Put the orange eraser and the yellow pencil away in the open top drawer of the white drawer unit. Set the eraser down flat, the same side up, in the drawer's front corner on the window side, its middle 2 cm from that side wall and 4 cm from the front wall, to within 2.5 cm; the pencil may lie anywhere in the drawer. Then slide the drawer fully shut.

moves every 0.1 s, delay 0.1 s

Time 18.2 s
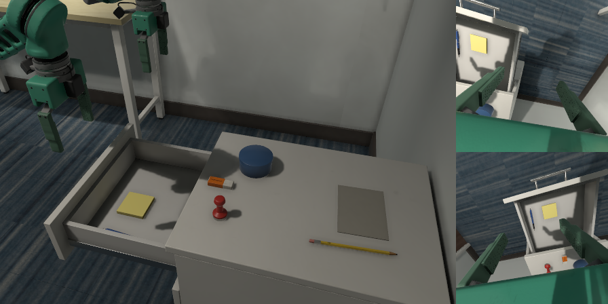C539 R416629417500600500528500596104e348598474 L448628500500600500528500596104e395597572

hold
B500499502
B498497508
B497494516
B495491524
B493488532
B492485539
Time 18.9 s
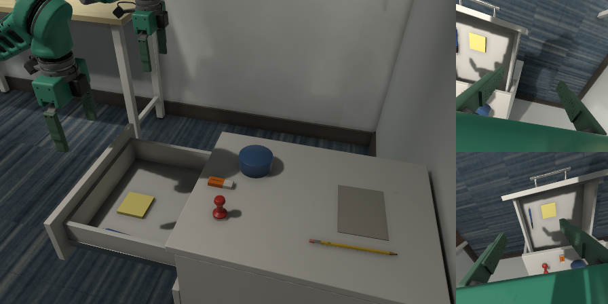C539 R420629417500600500522500597104e349598470 L447628502500600500523500597104e389597570

B491482546
B490479553
B488477559
B487474565
B487473569
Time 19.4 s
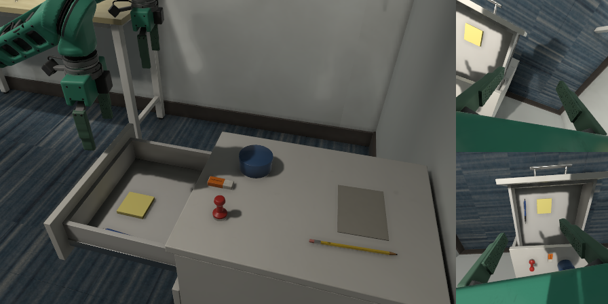C539 R432629419500600500503500600104e353598457 L443628508500600500504500600104e371597563

B487471574
B486470577
B485468580
B484467582
B484466585
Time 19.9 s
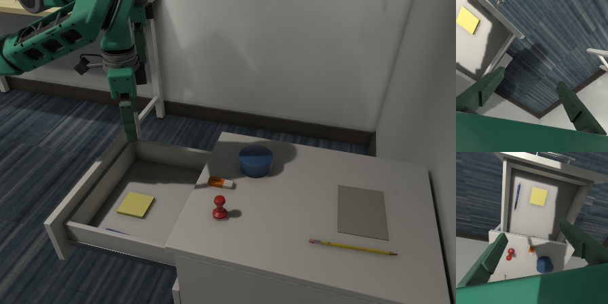C539 R449629427500600500475500597104e362598441 L434628515500600500476500597104e350597548

B485467585
B485466586
B485467584
B485468582
B485469580
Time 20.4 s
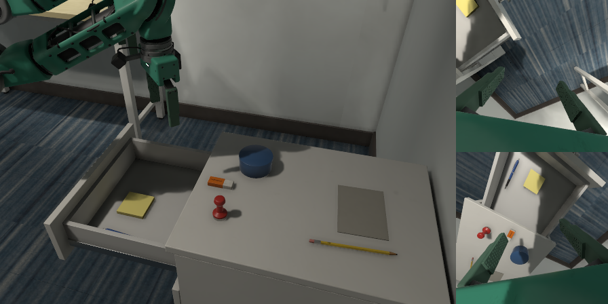C539 R464629440500600500446500584104e378598427 L423628520500600500447500585104e333597525

B485470577
B486472572
B487473568
B488475563
B489477558
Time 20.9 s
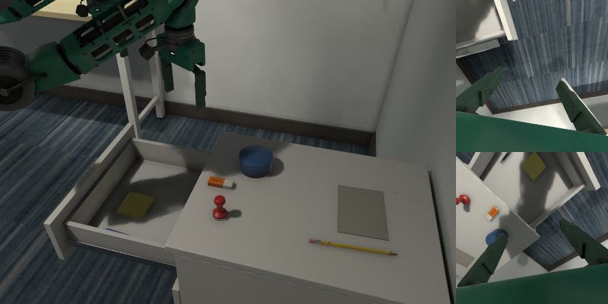C539 R473629456500600500426500567104e393598419 L412628521500600500426500567104e324597502

B490480551
B491483545
B493486537
B494489530
B495492522
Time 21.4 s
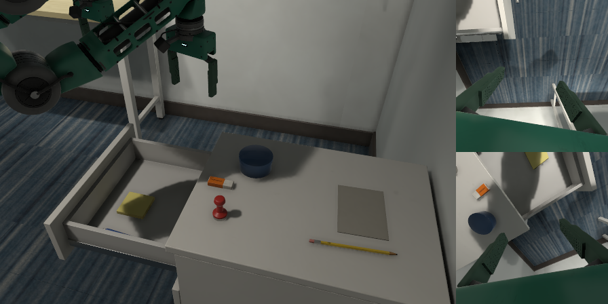C539 R477629466500600500415500553104e404598417 L406628520500600500415500553104e322597488

B497494514
hold
hold
hold
hold
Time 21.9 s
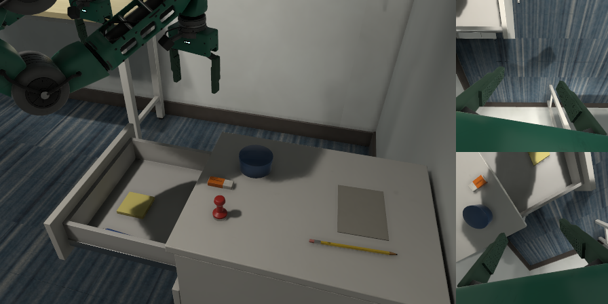C539 R478629468500600500414500550104e405598417 L405628520500600500414500550104e322597486

hold
hold
hold
hold
R502504495500495500460
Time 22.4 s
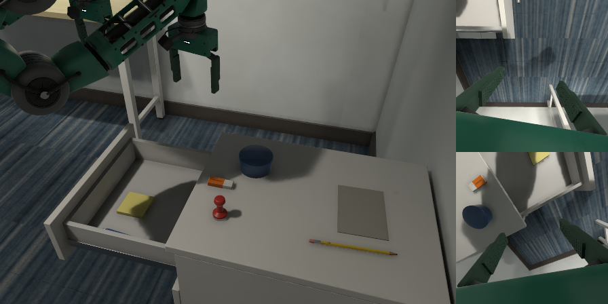C539 R478629468500600500414500550104e405598417 L404628520500600500414500550104e322597486

R504508489500488500460e497508499 Le500499500
R507515479500478500460
R509519473500471500500
R511522468500466500500
R511523468500465500460
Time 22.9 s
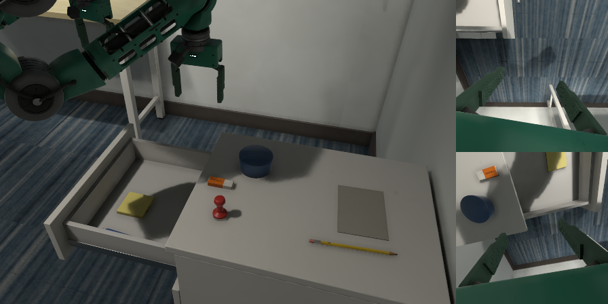C539 R481636458500600500401500515091e401601416 L404628520500600500414500550104e322597486

R511523468500465500460
R511523468499466499460
R511523468499466499466
R511522468500465499500
R511523468500465500500
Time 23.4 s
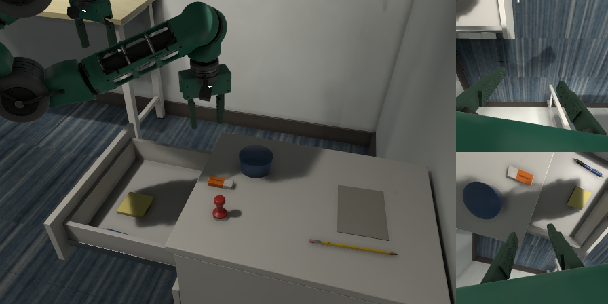C539 R486647443500600500409500459047e397602417 L404628520500600500414500550104e322597486

R511523468500465500500
R511523469500465500500
R511524469500465500500
R510525469499465499500
R510524472499466499500
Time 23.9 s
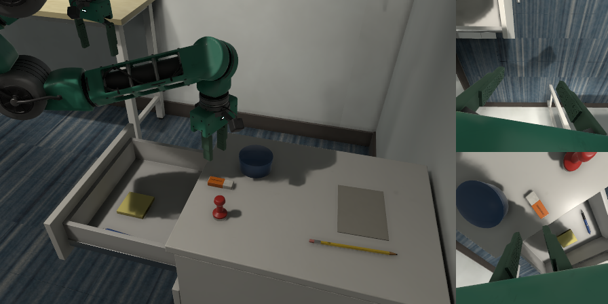C539 R491659427499600500447500415040e397602420 L404628520500600500414500550104e322597486

R507521478500473499500
R505516485500481500500
R503508493500490500500
R502503497
hold
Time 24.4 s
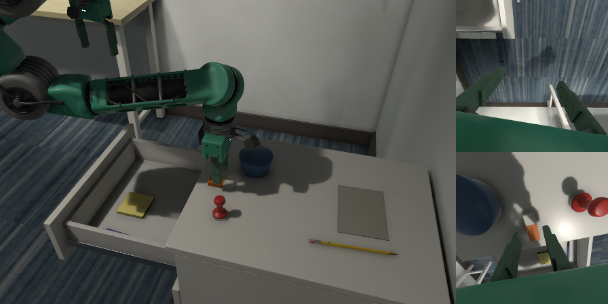C539 R493665421500600500474500403040e399603421 L404628520500600500414500550104e322597486

hold
hold
R499503500
R499506500e499505500
R499512501
R500515501
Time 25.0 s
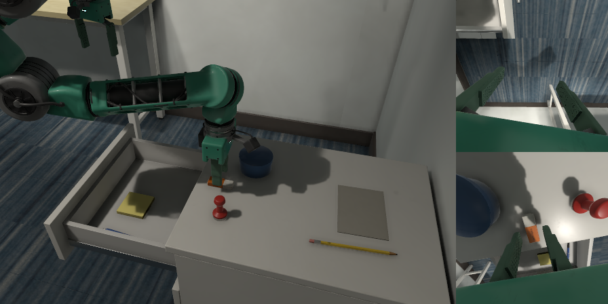C539 R493668421500600500474500403040e399605421 L404629520500600500414500550104e322597486

R500515500
R500512500500500500476
R500507500
R500503500
hold
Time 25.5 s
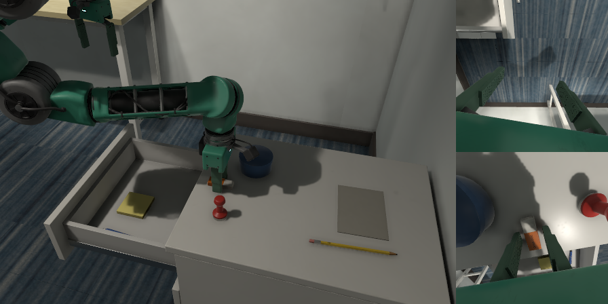C539 R493673421499600500474500403032e399606421 L404628520500600500414500550104e322597486

hold
R500500500e498515499
hold
hold
hold
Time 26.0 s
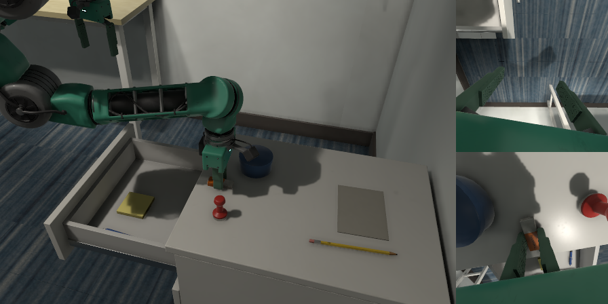C539 R493673421500600500474500403021e399608421 L404628520500600500414500550104e322597486

hold
R499495501
R496488504
R487481511
R476481520
R464490529
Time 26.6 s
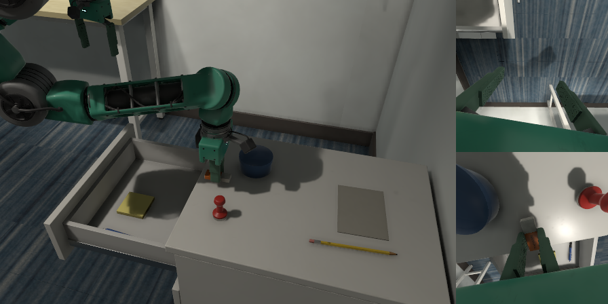C539 R489667425500600500474500403021e394606420 L405628520500600500414500550104e322597486

R457501535500501500500
R453509538
R453511538
R454511538
R454511538
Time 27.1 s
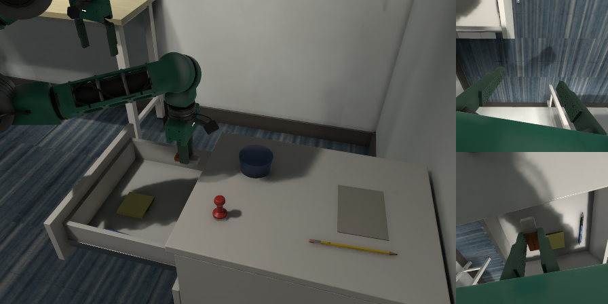C539 R467670443501600499473499404021e379607408 L404628520500600500414500550104e322597486

R454511539
R453511539
R454513539501501501500
R456516538
R460526535
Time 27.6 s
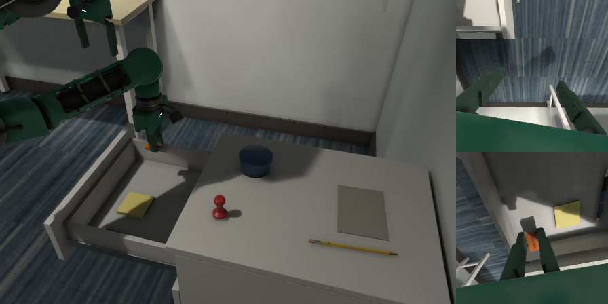C539 R445675461500600499472499404021e384608389 L404628520500600500414500550104e322597486

R466536531
R476544524
R486544517
R494536510
R497524506
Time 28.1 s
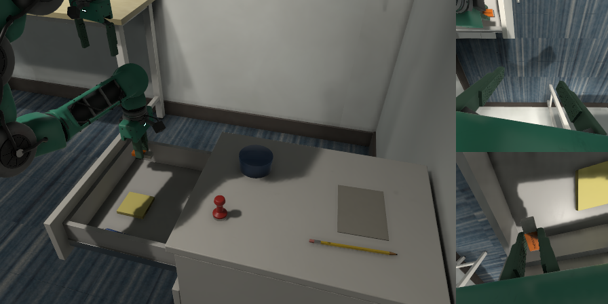C539 R435694472500600500472499404021e395614388 L404628520500600500414500550104e322597486

R499512503
hold
hold
hold
R500502500
R500506501
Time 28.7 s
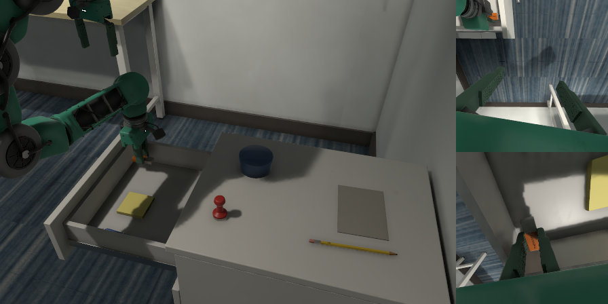C539 R435697472500600500472500404021e396614388 L404628520500600500414500550104e322597486

R500511501
R499515502
R499516502
R499513502e502508502 Le500499500
R500508501
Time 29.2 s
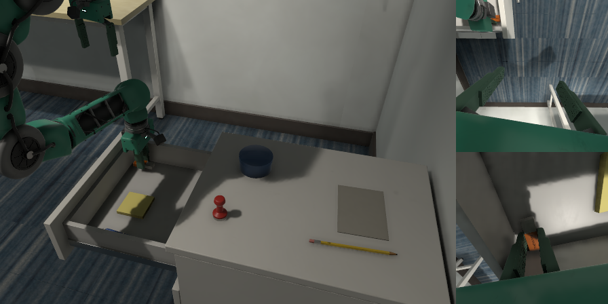C539 R434703473500600500472500404021e397617390 L404628520500600500414500550104e322597486

R500505500500500500510
R500502500500500500509
hold
hold
hold
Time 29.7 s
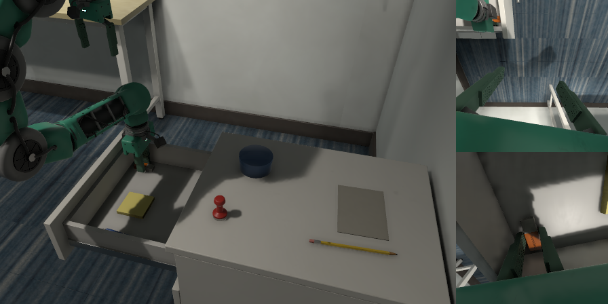C539 R434705473500600500472500404030e397618390 L404628520500600500414500550104e322597486

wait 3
R500494499e500491501
R502486497e498490499
R507474492e492492496
R515467486
R526463478
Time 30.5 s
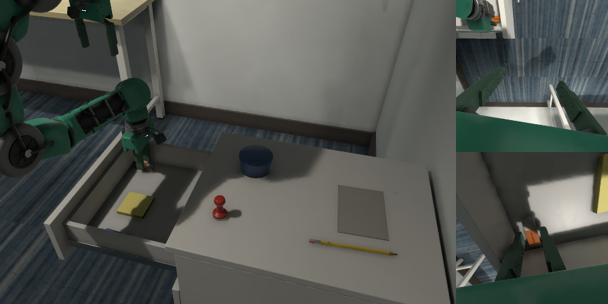C539 R436698471500600500472500404030e394614388 L404629520500600500414500550104e322597486

R536465473
R541468470499499500500
R542468469
R542469468
R543469468500499499500
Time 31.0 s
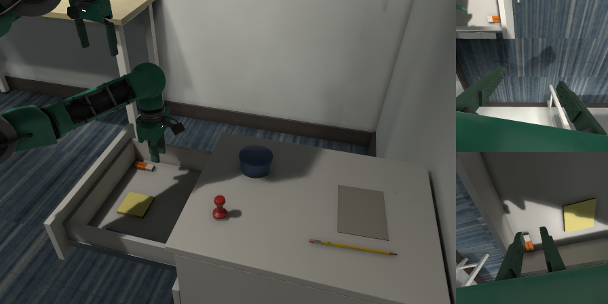C539 R453681458499600500473500404030e381611397 L404628520500600500414500550104e322597486

R544471468
R545473467
R547478466499499500500
R548481464
R549486464499499500500
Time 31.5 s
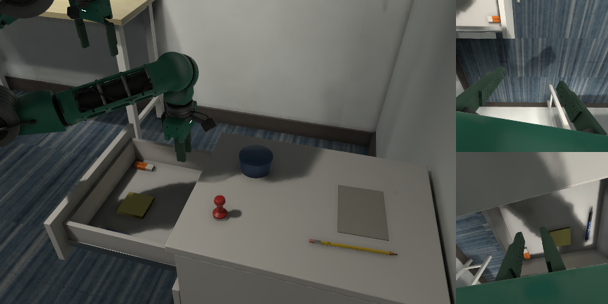C539 R474669442500600501474501403030e386613414 L404628520500600500414500550104e322597486

R549490463
R550494463
R550496462499499499500
R549497462
R549498462
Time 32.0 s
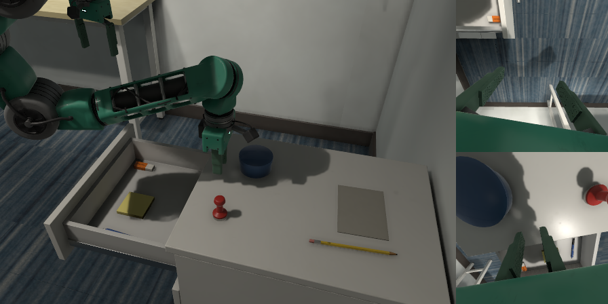C539 R497665423500600500476500403030e406615421 L404628520500600500414500550104e322597486

R549498463500499500500
R550498463
R550498463
R550498463499499499500
R550498463
